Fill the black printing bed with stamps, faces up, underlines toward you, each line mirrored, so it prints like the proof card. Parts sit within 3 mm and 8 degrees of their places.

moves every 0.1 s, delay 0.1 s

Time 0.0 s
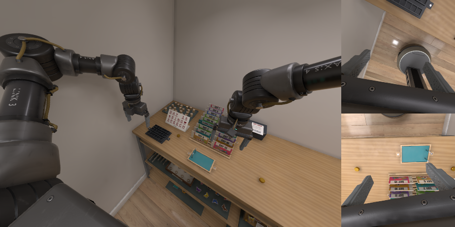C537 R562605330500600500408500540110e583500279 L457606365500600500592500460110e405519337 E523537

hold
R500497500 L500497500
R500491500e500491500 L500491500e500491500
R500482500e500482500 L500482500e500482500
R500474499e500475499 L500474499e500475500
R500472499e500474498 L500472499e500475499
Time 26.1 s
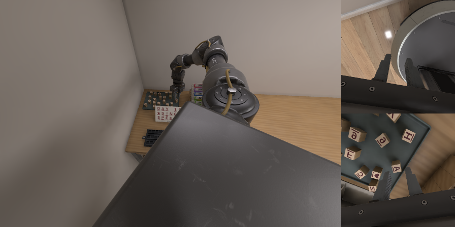C553 R514668417500600500580500560030e547561381 L461777180500600500554500584030e449646173 E442553

hold
hold
R498506500500501500500
R497513499500502500500
R497519499
R498519499
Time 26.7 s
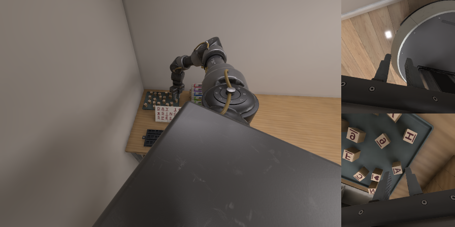C553 R513671417500600500580500559030e546563381 L461777180500600500554500584030e449646173 E442553

R500514500
R500507500500500500479
hold
R500501500
hold
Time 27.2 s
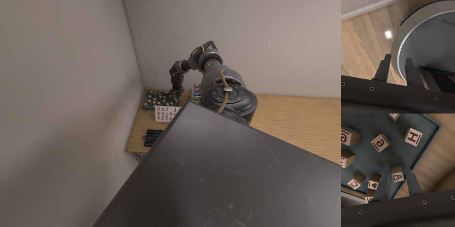C553 R513677417500600500581500559024e543566381 L461777180500600500554500584030e449646173 E442553

R500501500
hold
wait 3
R500494500
R500486500
R500478500
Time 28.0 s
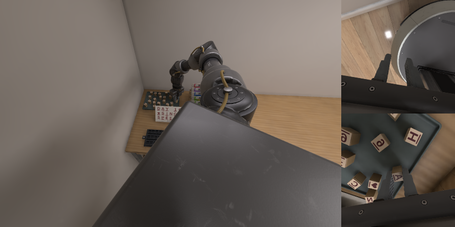C553 R513676417500600500581500559019e543566381 L461777180500600500554500584030e449646173 E442553

R501472499e511482500
R500461497500497500500
R499452493500493500500
R498448485500488500500
R498450476500484500500
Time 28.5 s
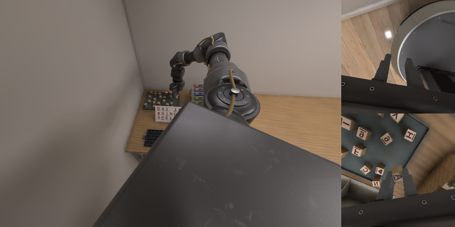C553 R513660416500600501578500562019e551557381 L461777180500600500554500584030e448646172 E442553

R497456465500482500500
R496464456499482499500
R495474449499482499500
R494482445499482499500
R495490443499482500500
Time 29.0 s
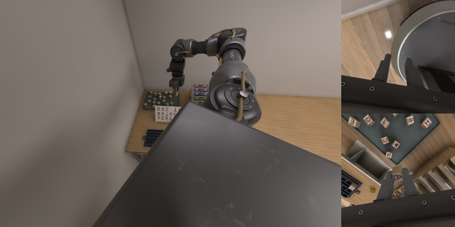C553 R511640399500600501557499582019e564551377 L461777180500600500554500584030e448646173 E442553

R494494441499482500500
R495500440499482500500
R494504443499483500500
R495507453499486500500
R496507464499489500500e488499505
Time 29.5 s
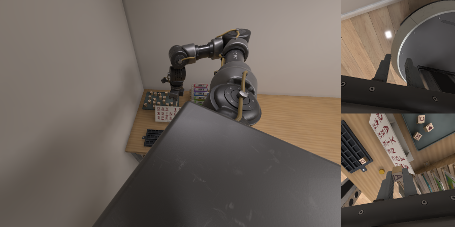C553 R508637371499600501531499595019e565552376 L461777180500600500554500584030e448646173 E442553

R498505480e491497503 Le500500500
hold
R500501498499500500500
hold
R500500500
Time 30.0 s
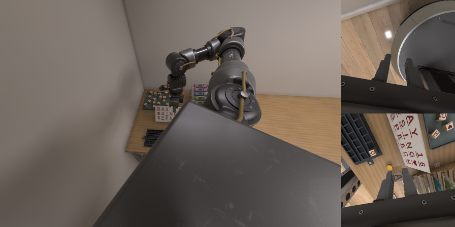C553 R507639362499600500521500598019e562551378 L461777180500600500554500584030e448646173 E442553

B500500505
B500500519
B500500537
R498500499 B500500547
B500500545
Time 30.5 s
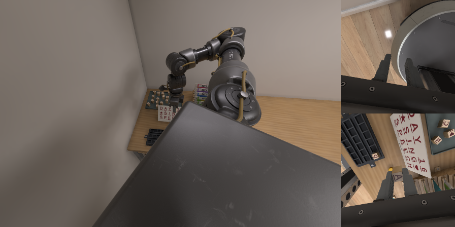C553 R507640362499600500521500598019e561551377 L461777180500600500554500584030e448646172 E442553

B500500531
hold
R503500501
R503500501
hold
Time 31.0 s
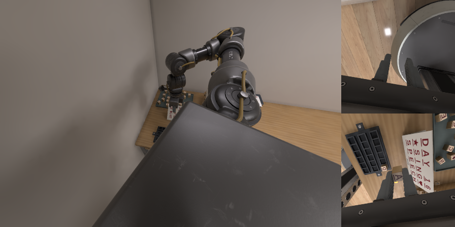C553 R507640362500600500521500598019e562551378 L461777180500600500554500584030e448646173 E442553

hold
hold
hold
hold
R500502489
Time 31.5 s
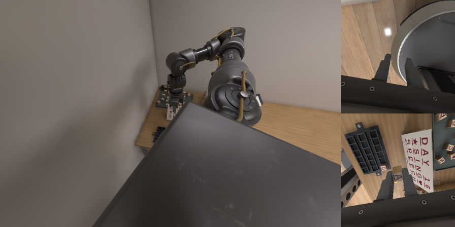C553 R507639362500600500521500598019e562551378 L461777180500600500554500584030e449646173 E442553

R499505478
R497516468
R497528465
R498541470
R499548479
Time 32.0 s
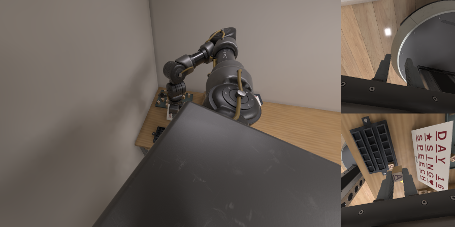C553 R506645351500600500521500598019e554553380 L461777180500600500554500584030e448646173 E442553

R500548490
R500543495e485520500
R500533498
R500523499
R500514500500500500500
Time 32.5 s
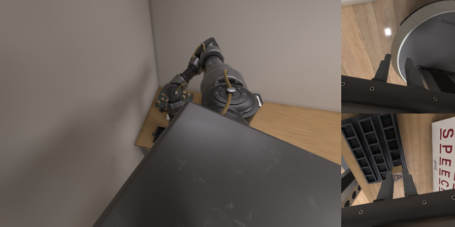C553 R506667345500600500521500598019e543564381 L461777180500600500554500584030e448646172 E442553

R500508501
hold
R500501500
hold
hold
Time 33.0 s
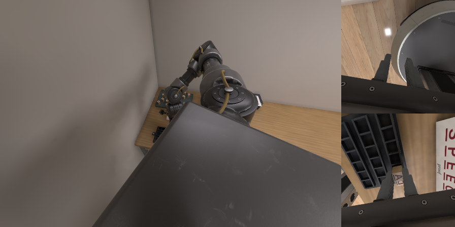C553 R506671345500600500521500598019e543566381 L461777180500600500554500584030e448646172 E442553

R500500500
R500502500
R500503500
R500505500
R499505499
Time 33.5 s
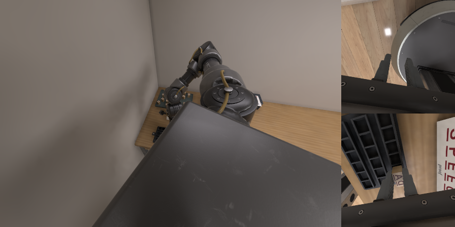C553 R506672345500600500521500598019e542566381 L461777180500600500554500584030e448646172 E442553

R499506499
R500506500
R500506500
R500505500
hold
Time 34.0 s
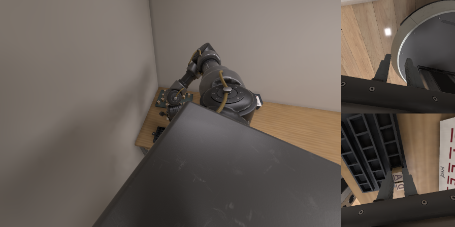C553 R506675345500600500521500598019e541568381 L461777180500600500554500584030e448646172 E442553

hold
R500500500500500500511
hold
hold
hold
hold
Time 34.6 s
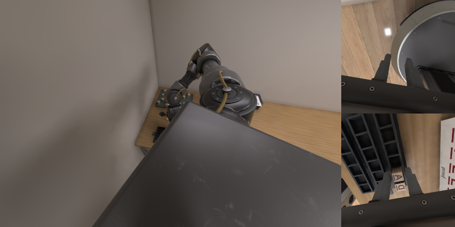C553 R506675345500600500521500598030e541568381 L461777180500600500554500584030e448646172 E442553

hold
R500490500500500500513
R500478500
R500465502501501500500
R502457506501502500500
R504452513502503499500
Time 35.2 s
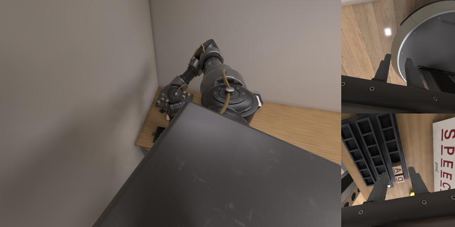C553 R506666345500600501522499598043e544564381 L461777180500600500554500584030e448646172 E442553

R507451522503504499500
R509455532504504498500
R512462540504504498500
R513470547504504498500
R514477551503504499500
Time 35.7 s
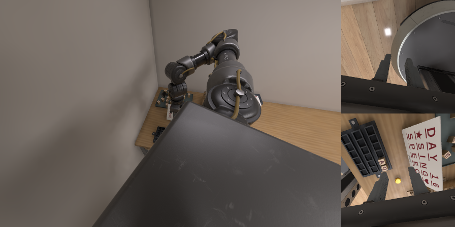C553 R510644360501600506528494596043e558554379 L461777180500600500554500584030e448646173 E442553

R515483554503504499500
R515487555504504498500
R515491556504505498500
R515494556504504498500
R516498556504504499500
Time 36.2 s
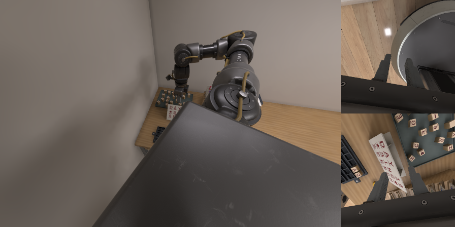C553 R517637386504599511535489593043e571553374 L461777180500600500554500584030e448646172 E442553

R515500556505504499500
R515503556505504498500
R515506557504504498500
R514511555504504498500e486498507
R514516555504504499500e481497508 Le501500501
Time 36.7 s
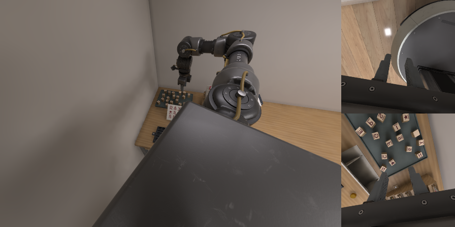C553 R525638413507599516541483590043e570553374 L461777180500600500554500584030e448646172 E442553

R514523552
R513530547502501499500
R510540538
R507546529
R504545518
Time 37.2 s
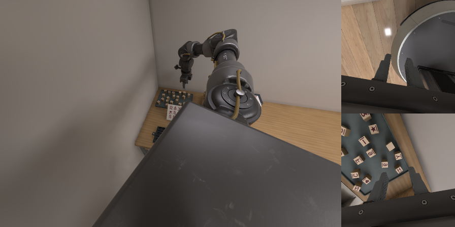C553 R531652435509598518543480588043e558554379 L461777180500600500554500584030e448646173 E442553

R503538509
R501527503
R500516500
R499507500
hold
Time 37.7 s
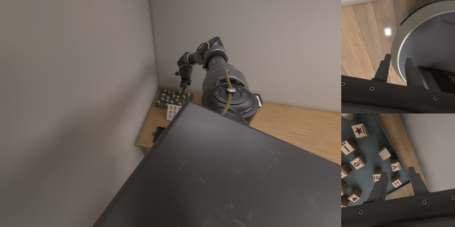C553 R532666439509598518543479588043e548562381 L461777180500600500554500584030e448646173 E442553

hold
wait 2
R500502501500500500490
R500504503
R499508503
R499512502
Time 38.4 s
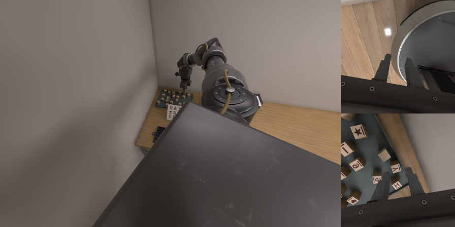C553 R532668440509598518543479588033e547563381 L461777180500600500554500584030e448646173 E442553

R500518501
R500521500
R500517499
R500509500500500500476
R500503500
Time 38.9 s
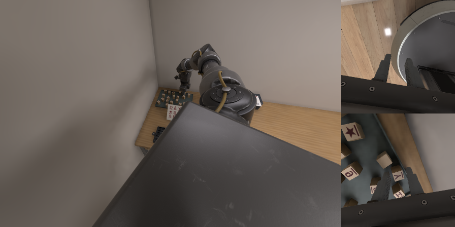C553 R532676440510598518543479588033e542569381 L461777180500600500554500584030e448646172 E442553

hold
R500500500501500500500
hold
hold
hold
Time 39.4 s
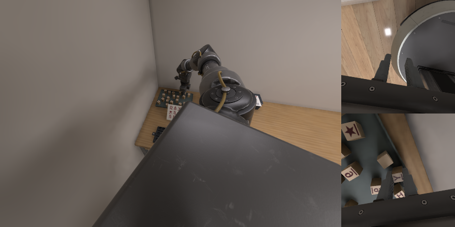C553 R532676440509598519543479588019e542569381 L461777180500600500554500584030e448646173 E442553

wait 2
R500493500
R500486500
R500477500
R500472499
R499461496
R498451492
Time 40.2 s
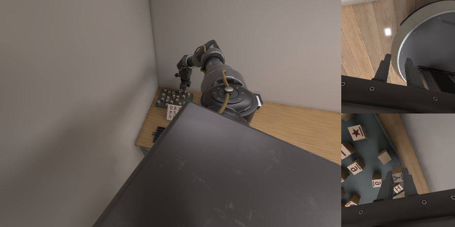C553 R532669440509598519543479588019e546564381 L461777180500600500554500584030e448646173 E442553

R495446482
R491449472499501500500
R487457462499506500500
R486466457498514500500
R484475454498526501500
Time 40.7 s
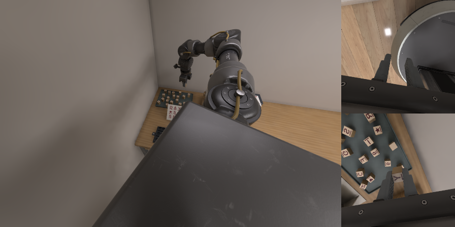C553 R529645430509598519545479587019e561553378 L461777180500600500554500584030e448646173 E442553

R485482454497536501500
R484488453497542502500e493494501
R484492452497544502500e492490503 Le500500500
R484495451497544503500e493489501
R484497452498544503500e496491501
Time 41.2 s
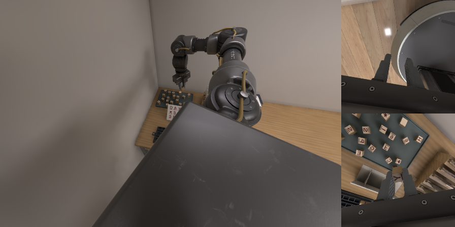C553 R521637407514599509586483548019e562550377 L461777180500600500554500584030e449646173 E442553

R484498451498544503500
R484500451498544503500
R484502451499544503500
R483504451500544503500
R484507452500544503500
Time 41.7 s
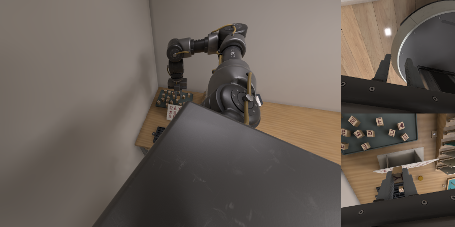C553 R513635384511599498597489478019e562548378 L461777180500600500554500584030e449646173 E442553

R483510452500544503500
R484514453501544503500e487500503
R485518455501543502500e480500506
R486523457502544502500e472503507
R487529461502544501500
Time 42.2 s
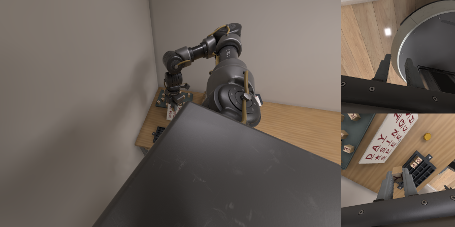C553 R505641362503600496558495418019e556549379 L461777180500600500554500584030e448646173 E442553

R489535467502544501500e467519507
R491540474502542501500
R495545482502535501500
R497546490501525501500
R499539495501514500500
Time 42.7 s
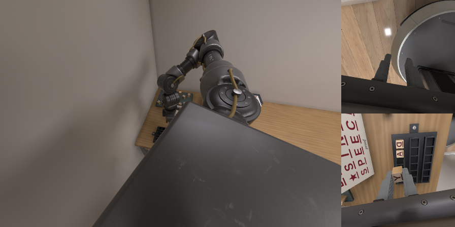C553 R500658347500600500491500400019e540558382 L461777180500600500554500584030e448646173 E442553

R500528498500506500500e497522497
R500517500
R501509500
R500504500
hold
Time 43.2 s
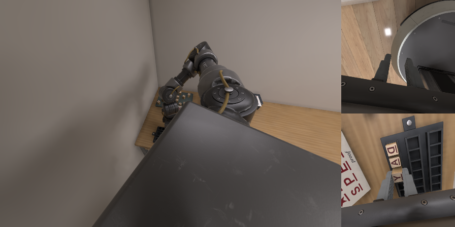C553 R500672346500600500478500402019e537567381 L461777180500600500554500584030e448646173 E442553

hold
hold
R499500500
R499501500
R499503500
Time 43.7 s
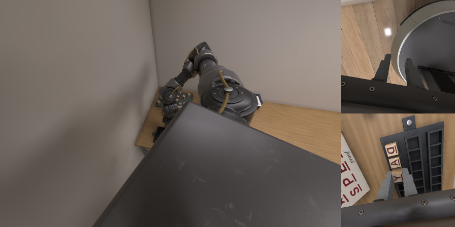C553 R500672346500600500479500402019e537567381 L461777180500600500554500584030e448646173 E442553

R500505500
R500506500
R500506500
R500506500
R500506500
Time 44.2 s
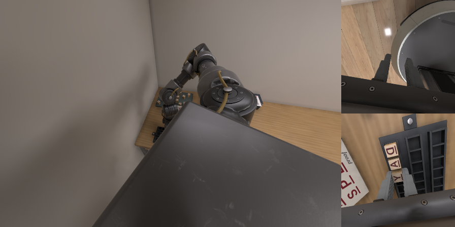C553 R500675346500600500479500402019e536569381 L461777180500600500554500584030e448646173 E442553

R500504500
hold
R499501500
hold
hold
R500500500
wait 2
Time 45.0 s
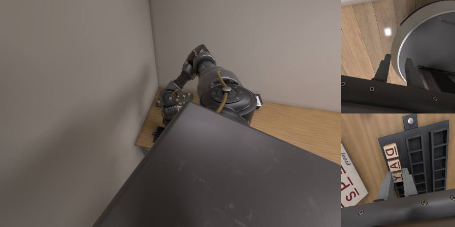C553 R500676346500600500479500402019e536570381 L461777180500600500554500584030e448646173 E442553

hold
R500500500500500500511
hold
hold
hold
hold
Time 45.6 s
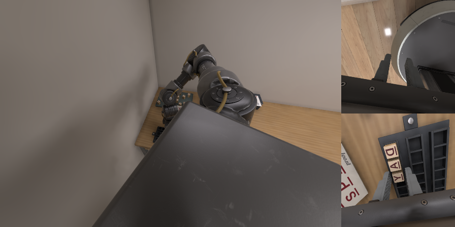C553 R500676346500600500479500402030e536569381 L461777180500600500554500584030e448646173 E442553

hold
R500489500500500500503
R500477500
R500463503501500500500
R501454506
R503448516502499500500
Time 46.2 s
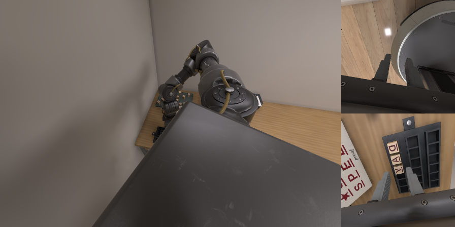C553 R500666347500600500479500402033e538565382 L461777180500600500554500584030e448646173 E442553

R506448526
R510454537502498499500
R512462546502498499500
R513471553502499499500
R513478557502499499500
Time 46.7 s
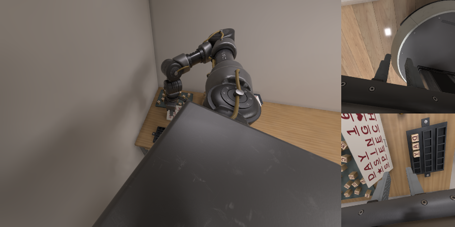C553 R504643363500600503481503402033e554553380 L461777180500600500554500584030e448646173 E442553

R513484559503499499500
R513490560503499499500
R514494560503499499500
R514497561503498500500
R514501561e500498500
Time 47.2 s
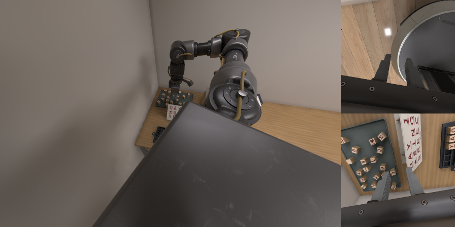C553 R510637392501600507483507402033e566552376 L461777180500600500554500584030e448646173 E442553

R514505562503498500500e492496503 Le500500500
R513509561
R513514560504499499500
R512522556503499499500
R512531552
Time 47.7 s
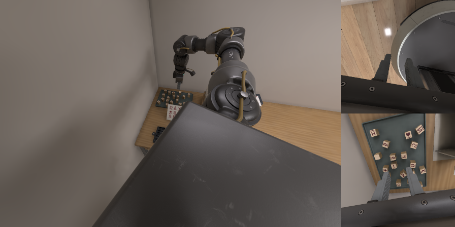C553 R517641421501600510485510402033e561551378 L461777180500600500554500584030e448646173 E442553

R510541544
R508548535
R505548521
R502542511
R501529503
